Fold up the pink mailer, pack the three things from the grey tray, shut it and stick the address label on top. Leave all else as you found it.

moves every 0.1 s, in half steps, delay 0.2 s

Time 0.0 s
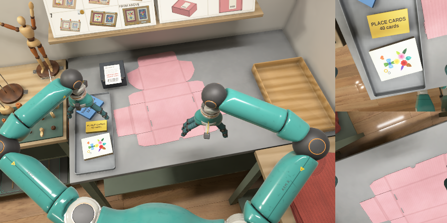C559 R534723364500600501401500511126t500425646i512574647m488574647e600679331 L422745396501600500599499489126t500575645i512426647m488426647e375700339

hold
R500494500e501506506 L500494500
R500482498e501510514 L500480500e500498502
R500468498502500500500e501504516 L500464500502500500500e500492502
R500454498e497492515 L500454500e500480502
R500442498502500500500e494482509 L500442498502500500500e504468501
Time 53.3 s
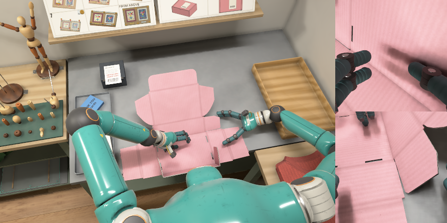C559 R563779398409542495494500600126t500426646i512573646m488573646e652726341 L516780382558578525429563470043t500529643i512468647m488468647e440677349

R493490430500484502500i500498501 Lt500537501
R473490443500488500500i500497502
R442494468
R418500491i500495502
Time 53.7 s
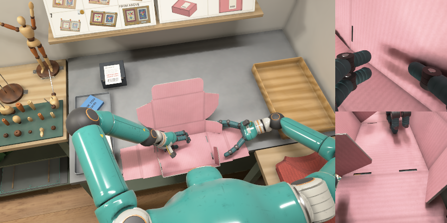C559 R561777383409538484482500598126t500425645i512577645m488574647e655727337 L517780382558578525428563470043t500529643i512468647m488468647e440677349

R412508496i500495502 L495526495498500500500
R416514494i500494502e461522530
R438514496i500497501e469516525 Lt500536501
R462510498i500501500e479510515
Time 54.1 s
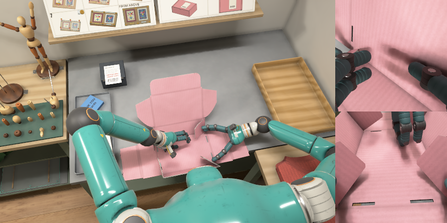C559 R546778379409538482481500598126t500425645i512573647m488574647e650730340 L517780382558578525428563470043t500529643i512468647m488468647e440677349

R484506499
R497500504
R515500505m500501500
R537498508 Lt500535501
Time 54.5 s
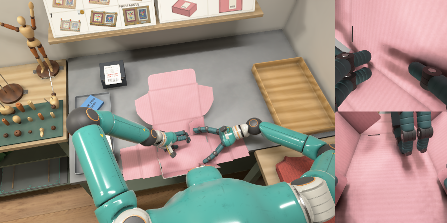C559 R539779378409538482480499598126t500425646i512574647m488573647e646732343 L517780382558578525428563470044t500529643i512468647m488468647e441677349

R564494515
R582488518500500502500
R578472519498500512500
R558456518498498522500 Lt500535502
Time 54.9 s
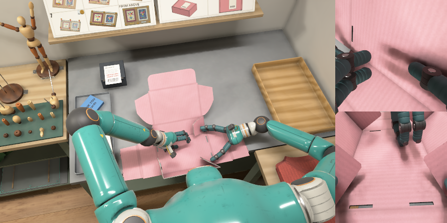C559 R549778380409538482481499598126t500425646i512574647m488574647e649730340 L517780382558578525428563470043t500529643i512469647m488468647e441677349

R526440514500498535500
R494432509499498540500e482548475 Lt500534502
R465452502499500532500e469558481
R448480497499500518500e468546495
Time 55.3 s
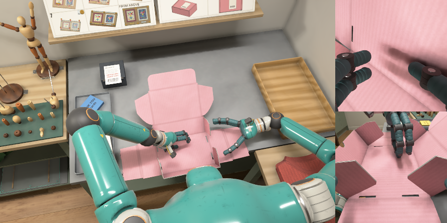C559 R559766383404519481480496598126t500425646i512574647m488574647e653730335 L516780382558578525428563470043t500529644i512468647m488468647e441677349

R454498496499500508500
R468508499
R484506499
Lt500535501
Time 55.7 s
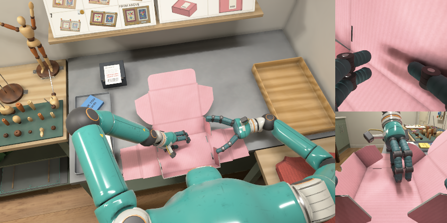C559 R550762382402507481480495598126t500425646i512574647m488574647e648740333 L516780382558578525428563470043t500529644i512468647m488468647e440677349

R500504502
hold
hold
Rt500495498i500505498m500504498
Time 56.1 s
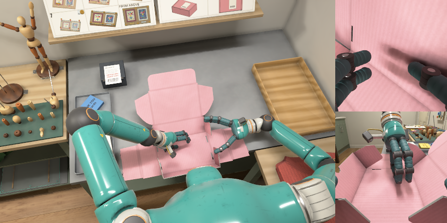C559 R548762382402507481480495598126t500425646i512574647m488574647e647740333 L516780382558578525428563470043t500529644i512468647m488468647e440677349

Rt500486491i500514492m500514492
Rt500478485i500523486m500523486
Rt500478483i500523484m500523484
hold
hold
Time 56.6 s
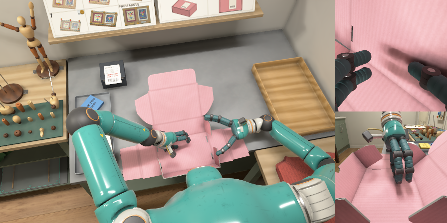C559 R548762382402507481480495598126t500412638i512586640m488587640e647741333 L516780382558578525428563470043t500529644i512468647m488468647e440677349

hold
Rm500502499
R496504501t500504503i500495503m500495503 Lt500539500i500496500m500496500
R482516499502500500500t500512510i500487509m500487509 L495518495t500542498i500494500m500494500
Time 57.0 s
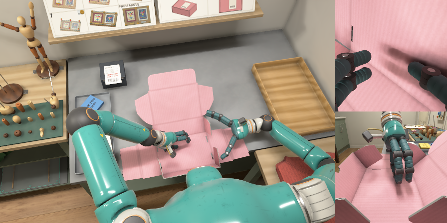C559 R548762382402507481480495598126t500398626i512601629m488601630e647741333 L516780382558578525428563470043t500529644i512468647m488468647e440677349

R470528497t500512510i500487509 L495506495t500543498
R478522498502500500500t500513510i500489507m500489507 L495484493t500542497
R496508499t500513509i500491506m500492505 L493464493t500538497
R509504497502500500500t500513508i500486508m500496502 L489442492501500496500t500528496
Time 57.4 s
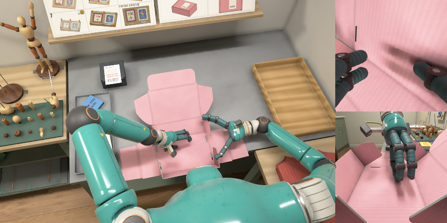C559 R545766381402507481480494598126t500409635i512589638m488591637e644743333 L517778382558578525428563470058t500539645i512463647m488463647e440676349

R511504498502500500500t500512507i500487507 L487422492504500490500t500509498
R509504497t500510504i500487505 L481410483504500487500t500478503
R509506497500500500500t500508502i500488502 L470412473503498482500t500470504
R507506497502500500500t500506500i500487500 L457432467500494478500t500474502
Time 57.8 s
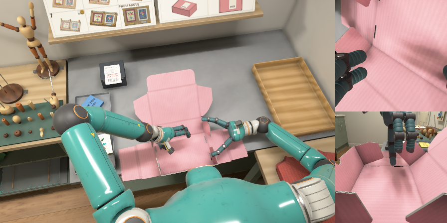C559 R546766381402507481480491598126t500423645i512575646m488587639e644743333 L514764380561575526431566471089t500570642i512463647m488463647e436666344

Ri500489500 L445460465494490475500
R501506496502498500500i500489500 L435490465485484471500
Rt500503500i500489500 L428512468475478469500e407584398
R501506496504500501500t500509500i500489500 L424526469473476469500e422588396
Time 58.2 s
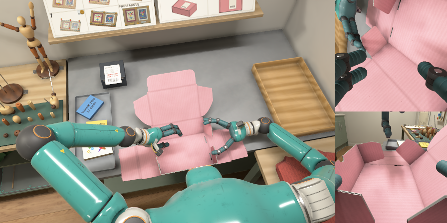C559 R547766381402507481480490598125t500431645i512560647m488587639e645743332 L504750372571564529445576466060t500540645i512463647m488463647e417664327

R499508496t500509500i500489500 L418530470473476469500e440576397
R499510496502500500500t500508500i500489500 L420534469471474467500
R499508496504500501500t500504500i500489500 L422528469471474467500
R499510496t500503500i500488500 L424532467471476469500
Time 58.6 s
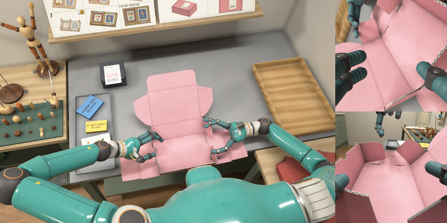C559 R547766380402507481480488597109t500441646i512546647m488587639e645744331 L488755365579552532472577443059t500539645i512463647m488463647e401680305

R499510494502498500500t500503500i500489500 L429532466473474469500
R501512494502498500500t500503500i500495500 L444532460473474467500
R501514494502500500500t500503500i500496500 L463534453471474467500
R499516494502500500500t500503500m500499501 L483534446471474469500
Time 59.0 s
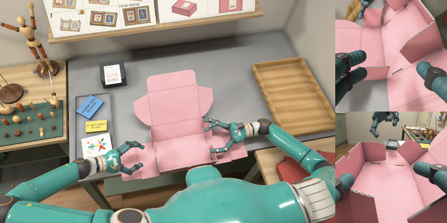C559 R547767380402507481480486597096t500447646i512533647m488587638e644744331 L472761358584539538503567426059t500539645i512463647m488463647e396688288

R499518494502500498500t500503500m500499501 L498536439471476469500
R501520494t500502500 L504536438473476469500
R501522492t500501499m500498501 L506536438473474469500
R501520492498498500500 L506534438471474469500
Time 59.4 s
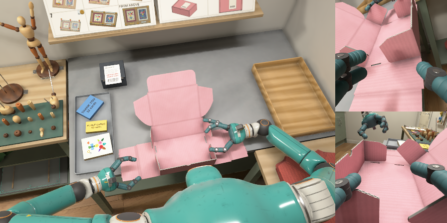C559 R546768379402507481480483597087t500456646i512531647m488590637e644745330 L469768346584527547532546417059t500539645i512463647m488463647e395693279

Rt500498500 L506532438473476469500
Rt500498501 L506532440475478469500
L505530446476478472500
Rt500498500 L503520460481484479500
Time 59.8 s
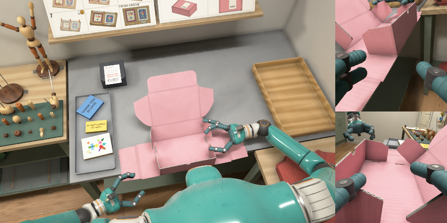C559 R546769379402507481480483596082t500461645i512531647m488590636e644745330 L470775332579517559556519419059t500539645i512463647m488463647e396700273

Rt500498500 L502512474488490488500
L502508488493496495500
Rt500498500
Rt500493500i500494499m500493504 L500500502500500500500
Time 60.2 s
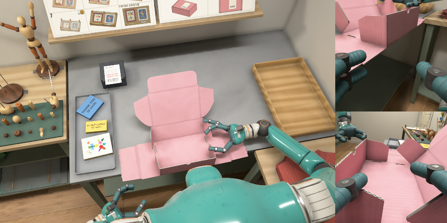C559 R546769379402507481480483596081t500463645i512531647m488591636e644745330 L470779325575514565566501425059t500539645i512463647m488463647e397705268

Rt500506499i500485496m500483508
Rt500513497i500481494m500494505
Rm500492506
Rt500506499m499499502
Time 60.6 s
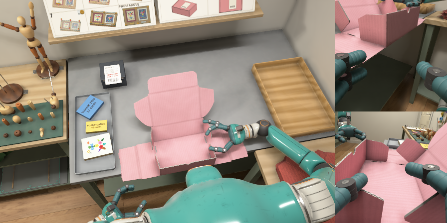C559 R546769379402507480480482596071t500464645i512521645m488585639e644745330 L470780325574514565566500425059t500539645i512463647m488463647e397706268

Rt500498501m499497502
Rt500495501i500499500m498499501
Rt500495501m498500500
Rt500495501m497501499
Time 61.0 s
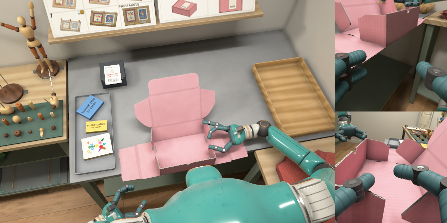C559 R546769378402507481480482596060t500471644i512511641m488586640e644745330 L470780325574514565566500425059t500539645i512463647m488463647e397706268

hold
hold
hold
hold
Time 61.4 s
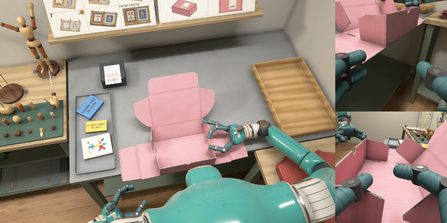C559 R546769379402507481480482596063t500469644i512511641m488589638e644745330 L470780325574514565566500425059t500539645i512463647m488463647e397706268

Rt500494502i500493502m500488507
Rt500492502m500487508
Rt500491502i500496503
Rt500491501i500501503
R501514496
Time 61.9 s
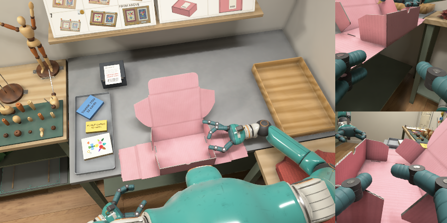C559 R546769379402507481480482596061t500468645i512507643m488585641e644745330 L470780325574514565566500425059t500539645i512463647m488463647e397706268

Rt500493500i500502502
Rt500495499
hold
hold
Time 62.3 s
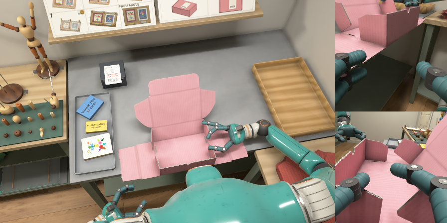C559 R546769379402507481480482596062t500465646i512508646m488581644e644745330 L470780325574514565566500425059t500539645i512463647m488463647e397706268

hold
R502514490498500500500
R501512484500500500500
R501512482502500498500
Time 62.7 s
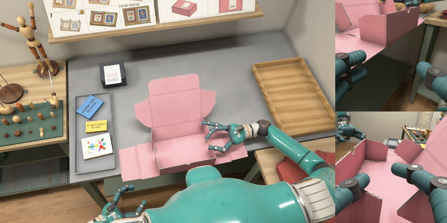C559 R546769379402506481480481596062t500466645i512508647m488581644e644745330 L470780325574514565566500425059t500539645i512463647m488463647e397706268

R501512482504500499500
R500512486t500498502m500495503
Rt500497503m500493503
Rm500492504
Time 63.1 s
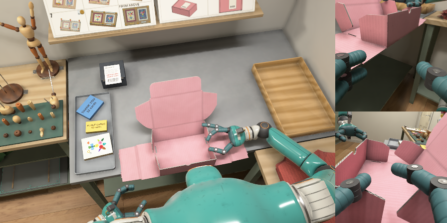C559 R546768377402507482481479596059t500468644i512508647m488578645e645746328 L470780325574514565566500425059t500539645i512463647m488463647e397706268

Rt500491503m500492503
Rt500488501m500493503
Rt500486499m500493503
Rt500485497m500492503
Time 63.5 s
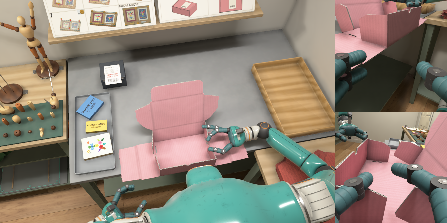C559 R546769376402507481480479596054t500469647i512508647m488571649e645746328 L470780325574514565566500425059t500539645i512463647m488463647e397706268

hold
hold
hold
Rt500502501
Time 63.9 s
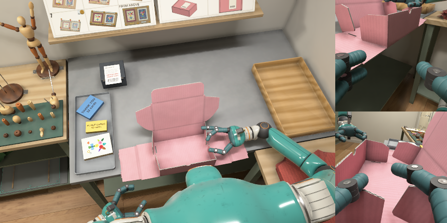C559 R546768377402506482481479596056t500463644i512508647m488565651e645746328 L470780325574514565566500425059t500539645i512463647m488463647e397706268

Rt500501500m500499500
Rt500498500i500501500m500501499
Rt500494500i500503500m500503499
Rt500491500i500504500m500505498 L500500500
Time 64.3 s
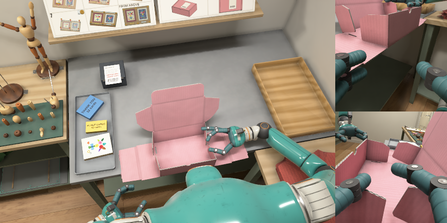C559 R546769376402506481480479596052t500468644i512508647m488565651e645746328 L470780325574514565566500425059t500539645i512463647m488463647e397706268

Rt500490501i500505500m500505498
Rt500485501i500512500m500510495
Rt500483501i500519500m500512493
Rt500481501i500525500m500512493
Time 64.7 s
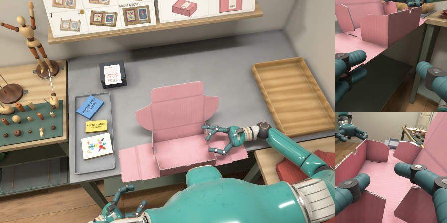C559 R546768376402506481480480596059t500466644i512513647m488570649e645746328 L470780325574514565566500425059t500539645i512463647m488463647e397706268

Rt500482501i500524500m500510494
Rt500482500m500506496
Rt500506500i500487498m500493503
Rt500522496i500473495m500480508
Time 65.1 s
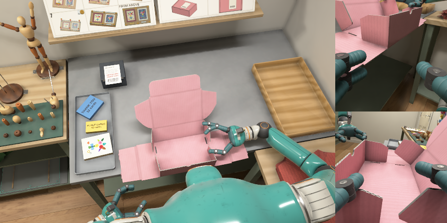C559 R546768377402506482481479596088t500457646i512539647m488585641e645745328 L470780325574514565566500425059t500539645i512463647m488463647e397706268

R503516494500498498500t500534491i500466492m500470511
R502514500498500498500t500526491i500477493m500473508
R501510504496500499500t500504499i500508502m500476504
R502510502492500499500t500474506i500529506m500483498
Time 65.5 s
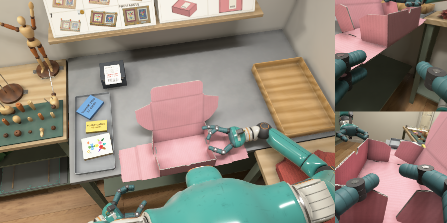C559 R546769376402507481480479596039t500483641i512513642m488565648e645746328 L471780324574514565566500425059t500539645i512463647m488463647e397706268

R502510502t500459507i500535506m500490496
R502512502492500499500t500459503m500493494
R502514498t500464500m500496495
Rt500472497m500498496e504496501
